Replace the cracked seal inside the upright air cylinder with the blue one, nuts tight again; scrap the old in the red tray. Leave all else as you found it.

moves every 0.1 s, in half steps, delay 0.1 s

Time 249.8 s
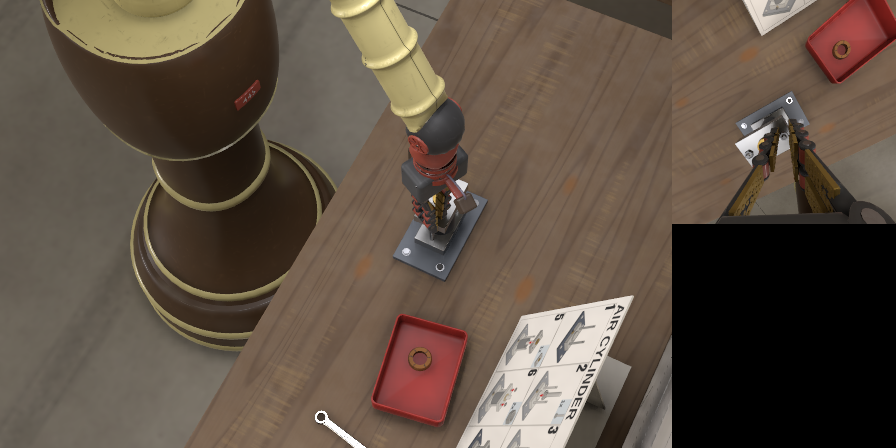C565 R513911438500600500418500443015e462758478

R494496499500554500500
R494496499500560498500
R494496499498562498500
R494496498498560500500
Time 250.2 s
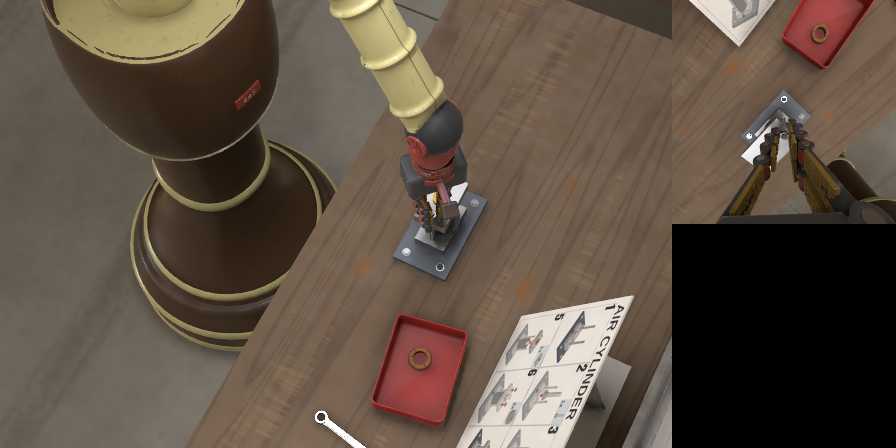C565 R513911438500600500403501475013e462758478

R494496498500560502500
R494496498502562500500
R498496500500492500500
hold
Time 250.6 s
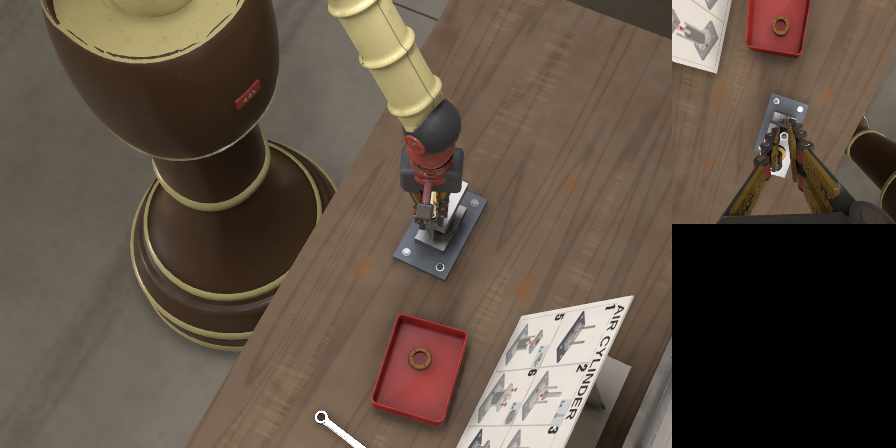C565 R512911438500600500401500517012e462758478

hold
hold
hold
R496496500500498498514
R496496500500498498509
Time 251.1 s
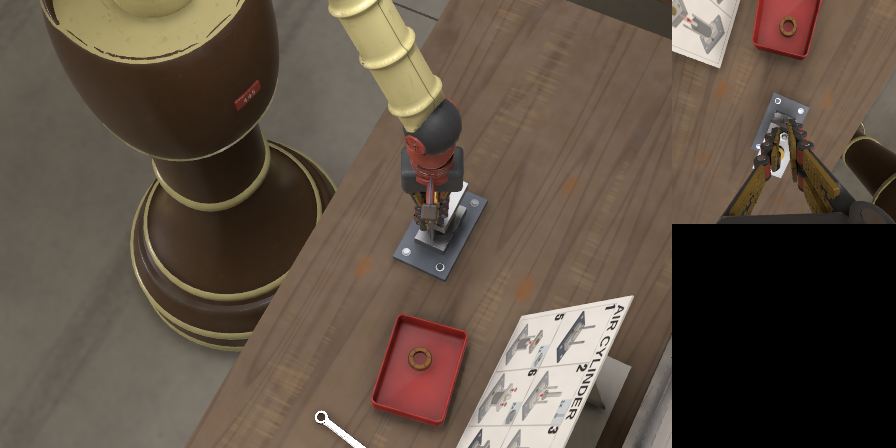C565 R512911438500600500400500504012e462758478

hold
hold
hold
R496498502500500500500
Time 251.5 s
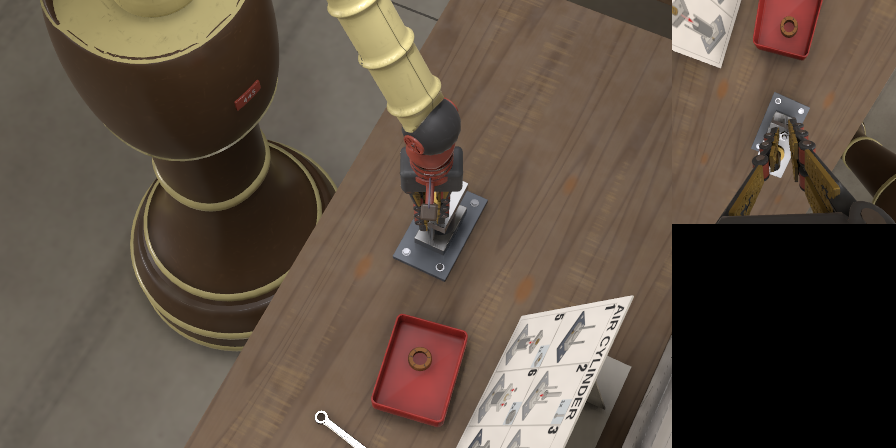C565 R512911438501600500400501503018e462757478

hold
hold
hold
R498478500
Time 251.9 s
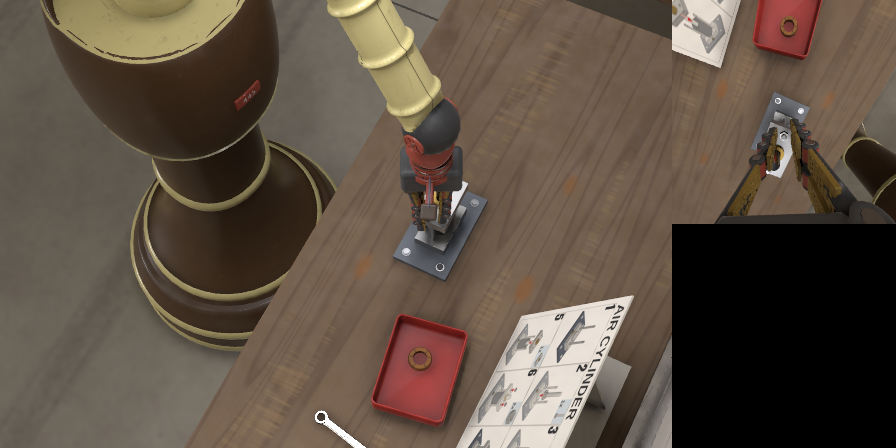C565 R512911438501600500400501503021e462757478

R498458500
R498444502
R499446508
R510454525500502500500
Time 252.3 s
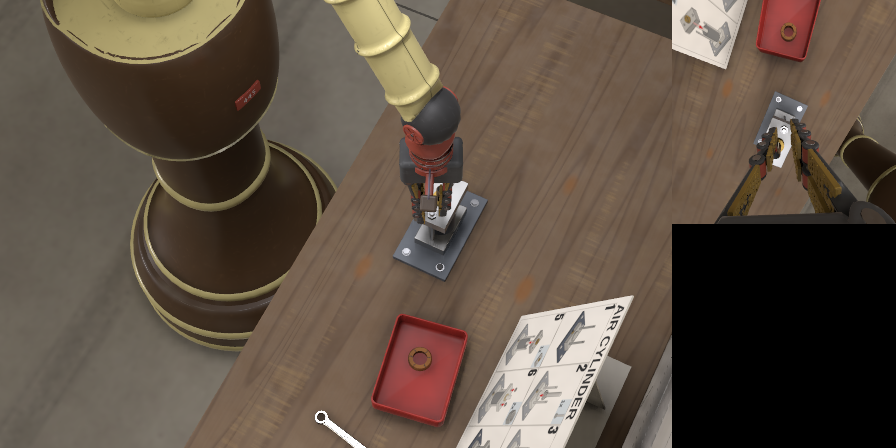C565 R512903438501600499400501503021e459753480

R520468546
R528486569500504502500
R534500577502506502500
R525518562
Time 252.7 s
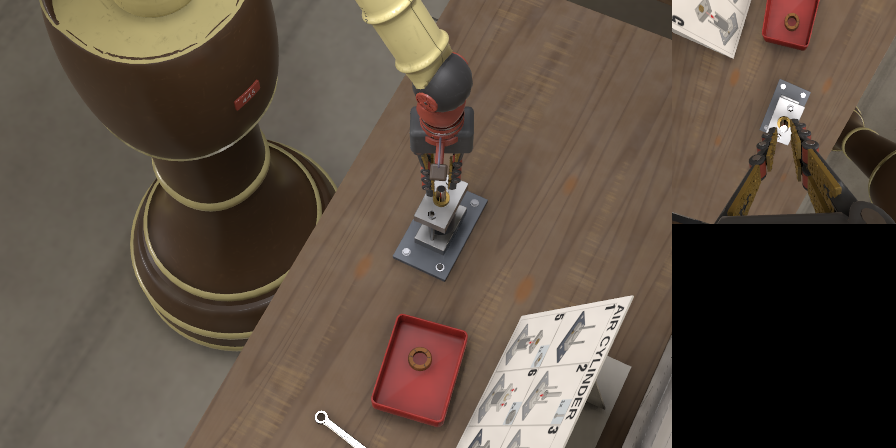C565 R517898449500600499400500506021e459749487

R515528537
R503542514
R498548502500502498500
R496540498
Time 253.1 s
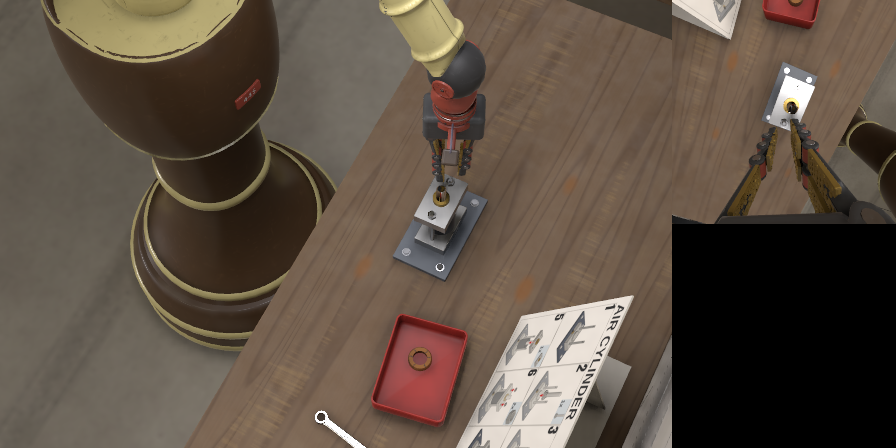C565 R521905456499600500400499507021e464752490

R496526500
hold
R496502502
hold
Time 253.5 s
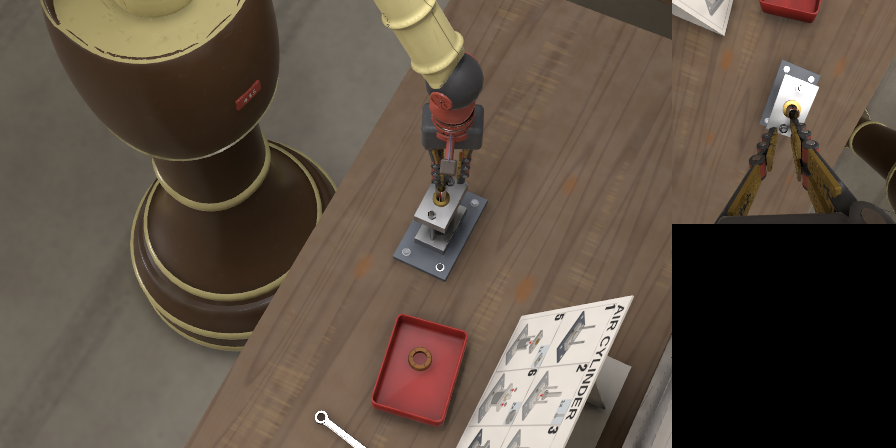C565 R520911456500600500400500508021e467756488

hold
R498496500500500500485
hold
R496496500
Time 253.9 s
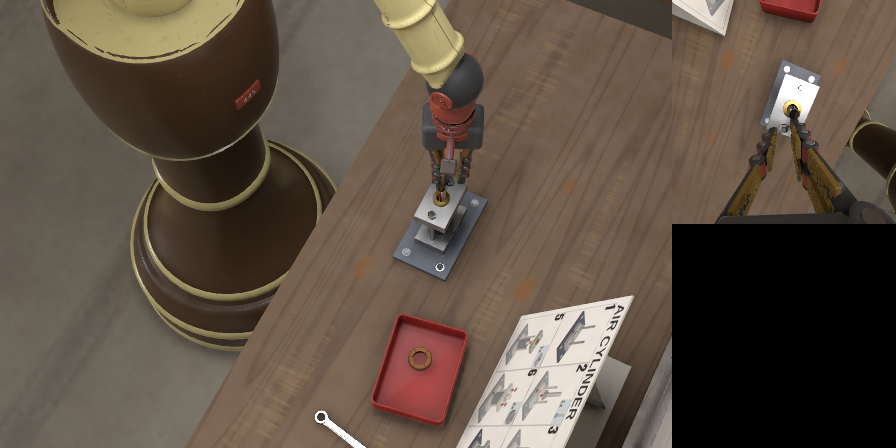C565 R521911456500600500400500508021e467756488

hold
hold
hold
hold
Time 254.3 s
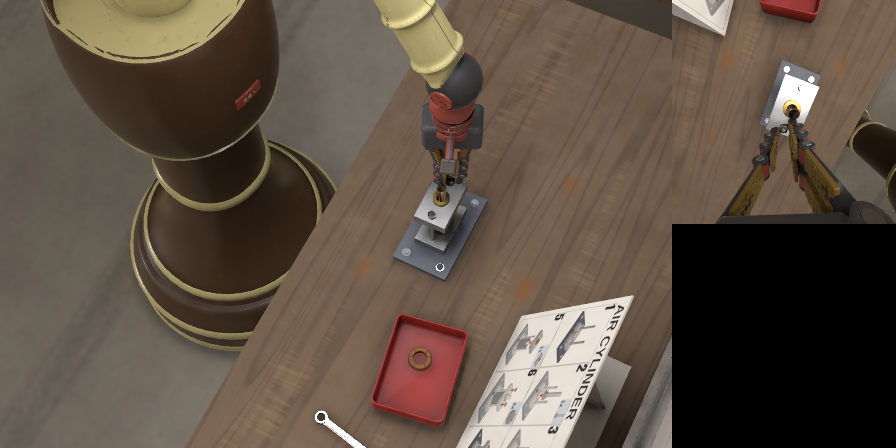C565 R520911456500600500400500508014e467756488

hold
hold
hold
hold
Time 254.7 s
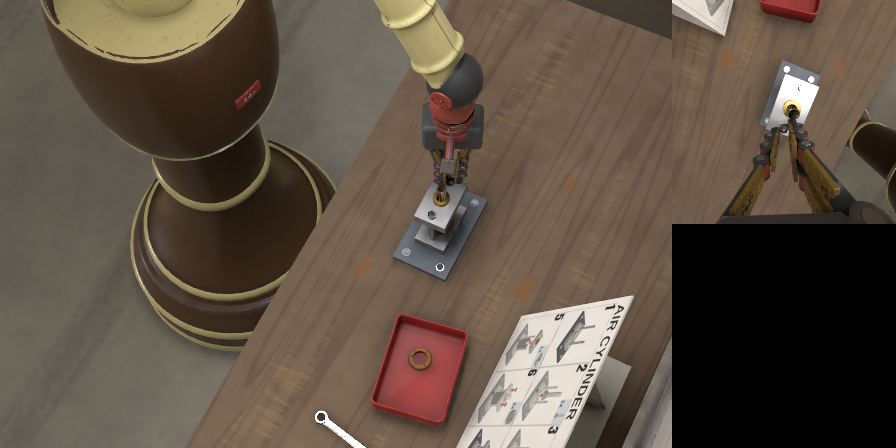C565 R520911456500600500400500508014e467756488

R498496500500510500500
R498496500500524500500
R500496498500540498500
R500496498500552498500
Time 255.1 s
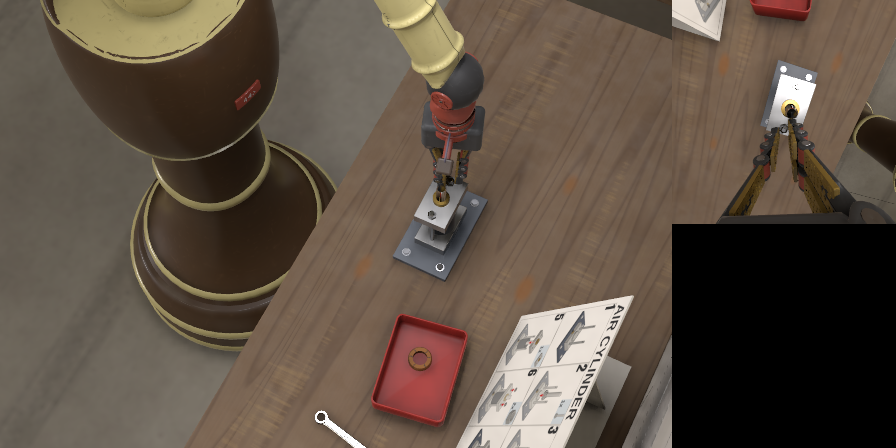C565 R521911456500600500402500519013e467756488

R500496498500558500500
R500496498500558500500
R500496498500556500500
R500496498500556498500
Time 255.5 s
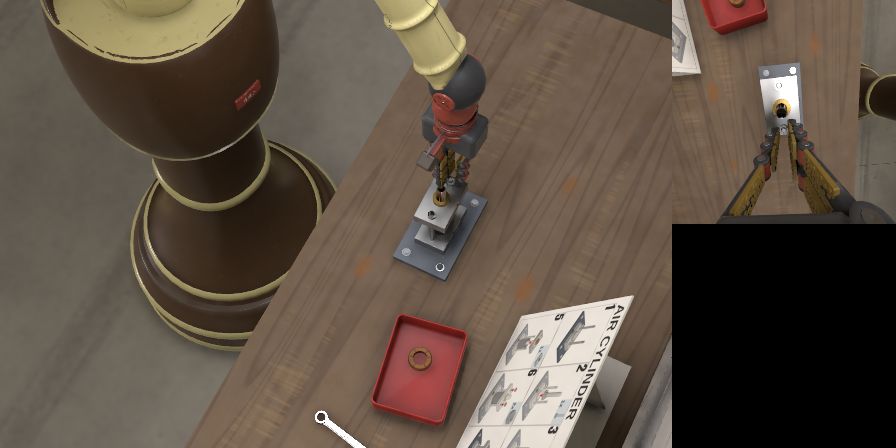C565 R521911455500600500417500556012e467757488

R500496498500556498500
R500496498500558498500
R500496498500558500500
R498496498500556500500
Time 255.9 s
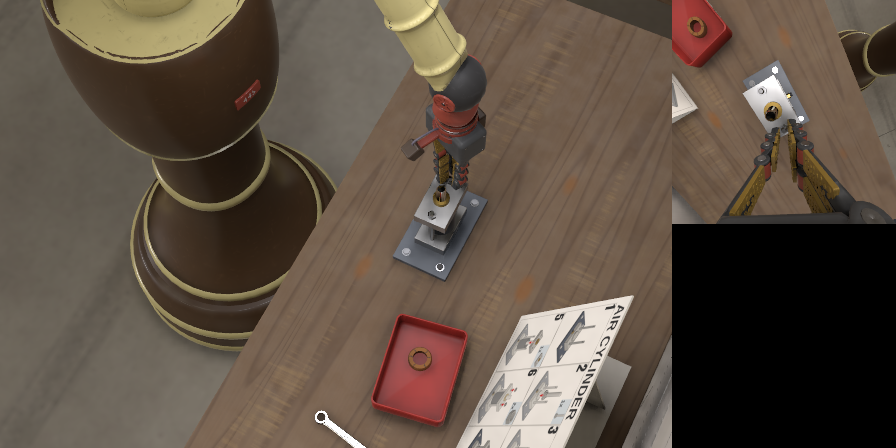C565 R522911455500600500446500584012e467757488

R498496498500542500500
R498496498500530500500
R498496500500522498500
R498496500500520498500
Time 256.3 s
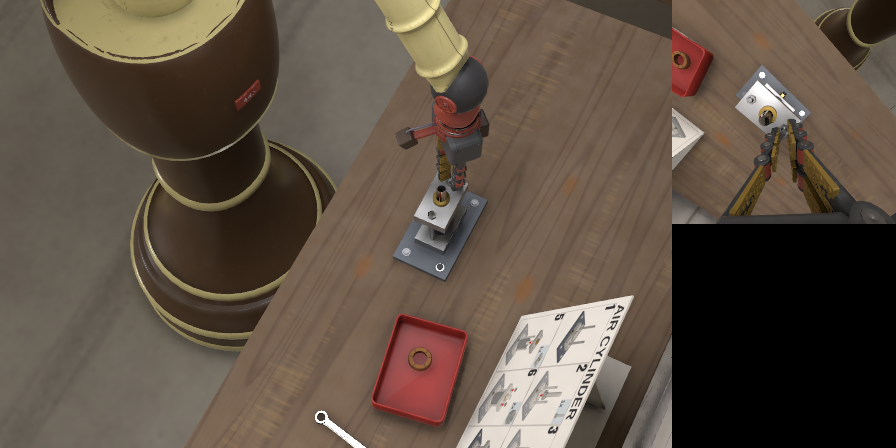C565 R522911455500600500471500596012e468757487

R498496500500520500500
R498496500500522500500
R498496500500522500500
R498496500500520500500
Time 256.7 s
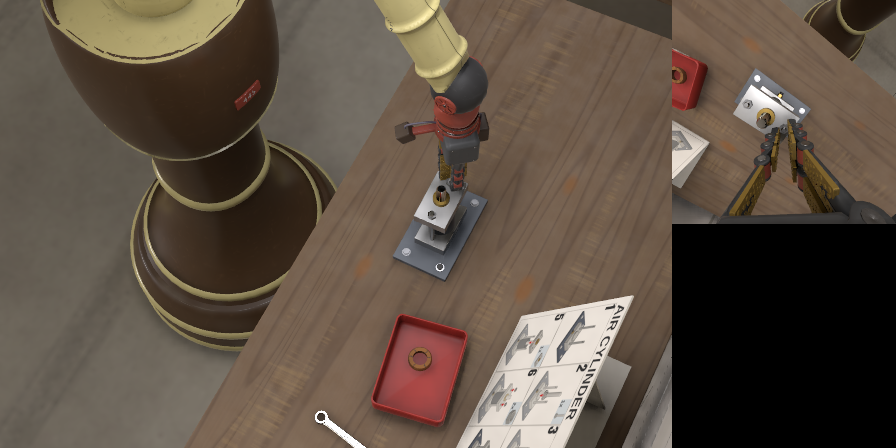C565 R522911454500600500484500599012e468757487

R498496500500520500500
R498496500500522500500
R498496500500522500500
R498496500500520498514
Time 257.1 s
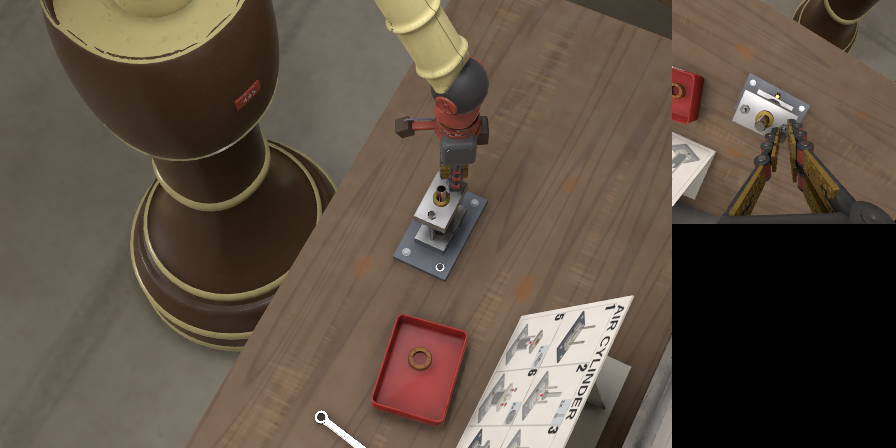C565 R522911454500600500498500600012e468757487

R496496500500496500507
R498496502500490500500
hold
R498496500
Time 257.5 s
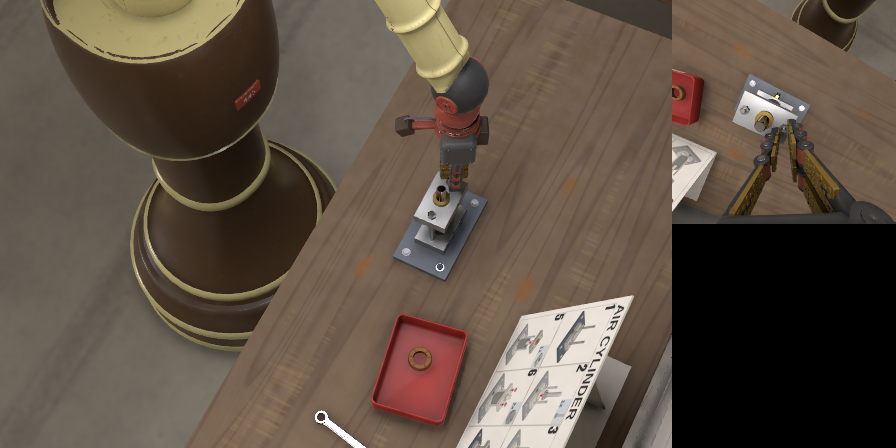C565 R522911454500600500498500600014e468757487

hold
hold
hold
hold
hold
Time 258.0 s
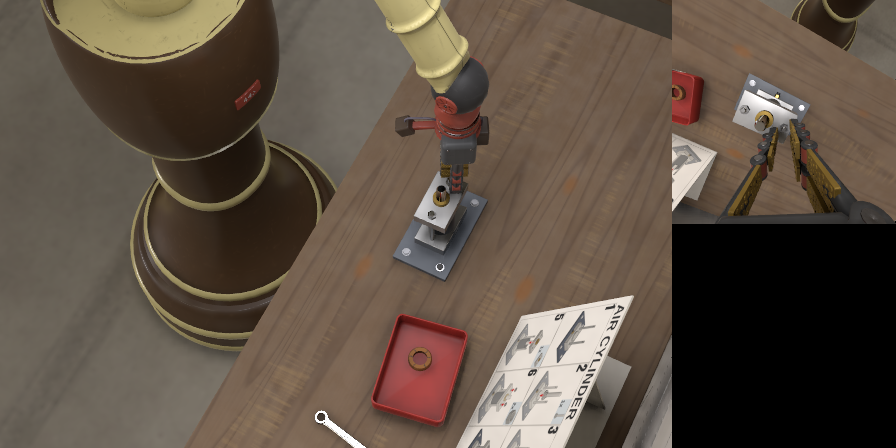C565 R522911454500600500498500600019e468757487

R496480502500500500503
R496460502500500500540
R496438500500498500540
R492428501498494500540
R483428507490482499540
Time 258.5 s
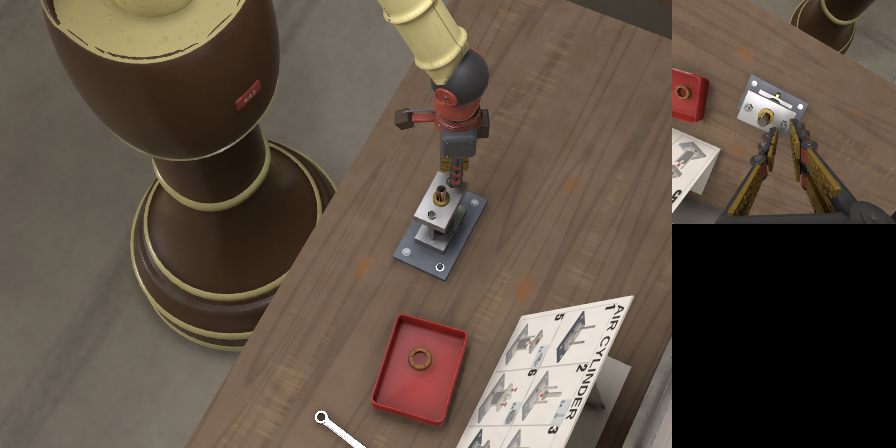C565 R522904454500600500498500600019e465753489

R471434516480466500540
R456444526468446501540
R447450532459432505540
R439460537457426512500
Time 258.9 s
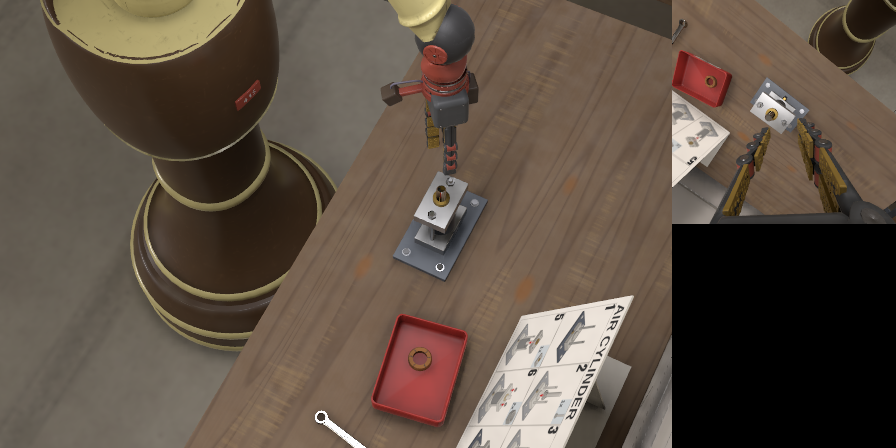C565 R515890458503598483468517593053e452739503

R439468535454424518500
R437478535452424526500
R437482535449426532500
R439484537447430538500
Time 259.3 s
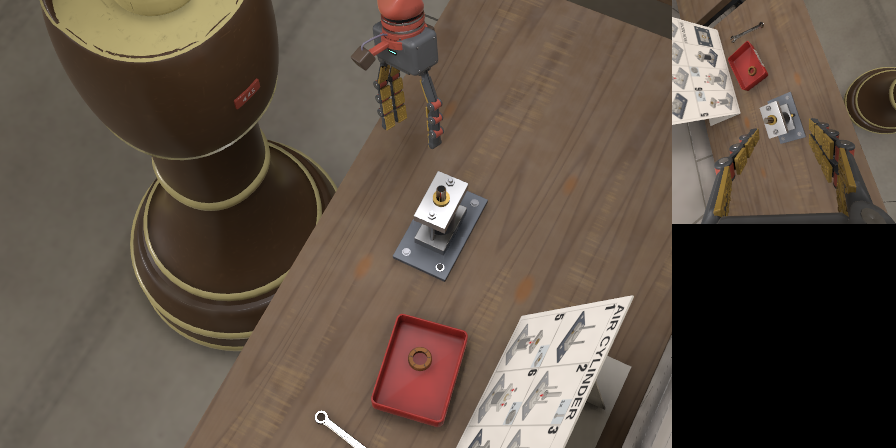C565 R504884465506590457428534560080e442736514

R439486537446434542500
R441490535450442544500
R445494532454450542500
R458496525463462535500
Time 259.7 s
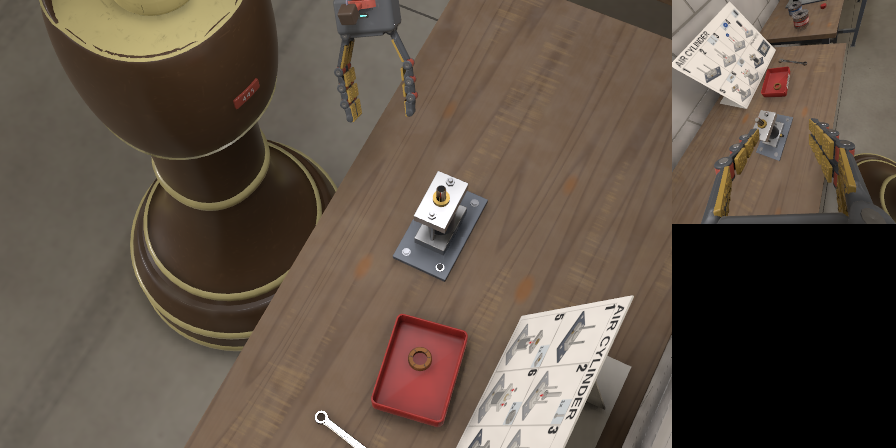C565 R491882472510571430403521507080e437739525

R468498517472476526500
R481498508485488515500
hold
R496498500500500502500
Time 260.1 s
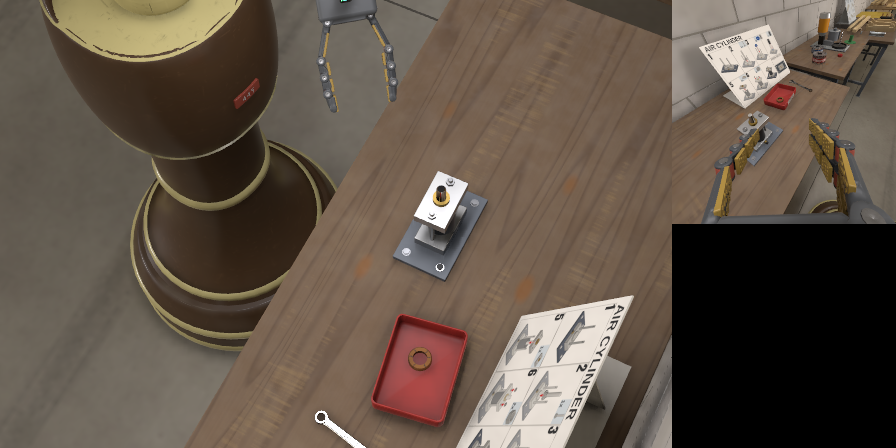C565 R485882476513557419401501484080e441743530

hold
hold
hold
hold
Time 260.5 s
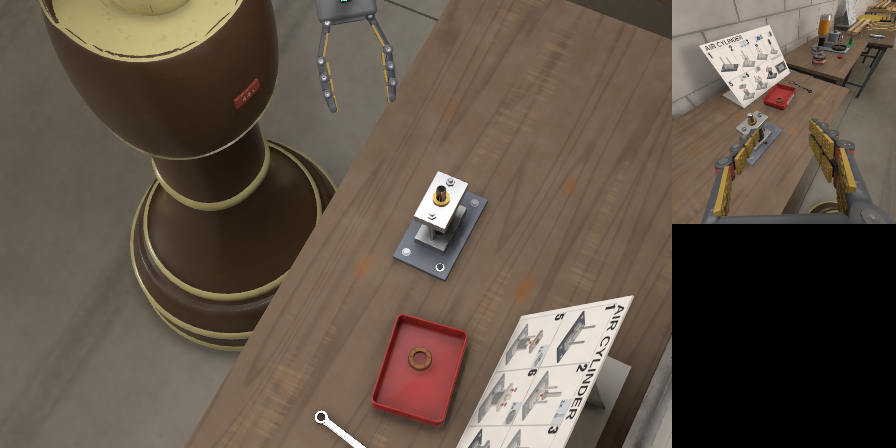C565 R485882476513557419401500484080e441743530

hold
hold
hold
hold
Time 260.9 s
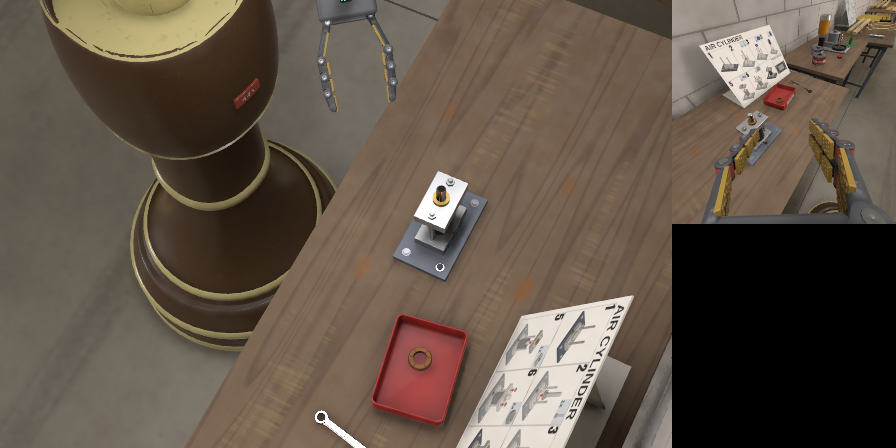C565 R485882476513557419401500484080e441743530

hold
hold
hold
hold
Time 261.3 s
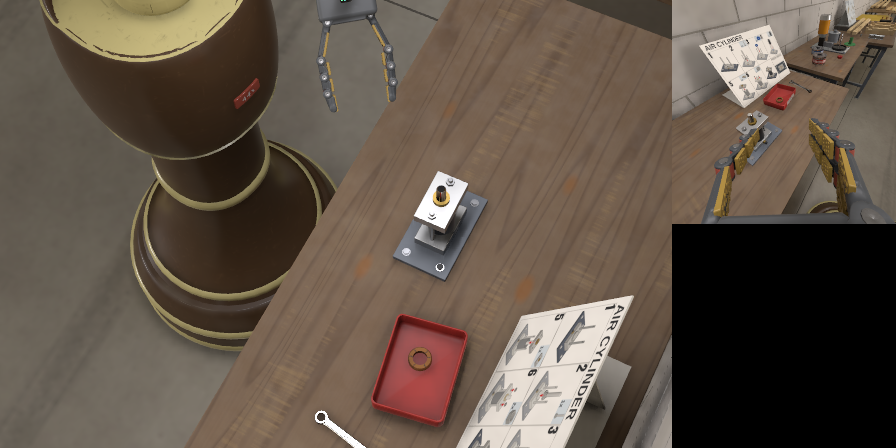C565 R485882476513557419401500484080e441743530

done
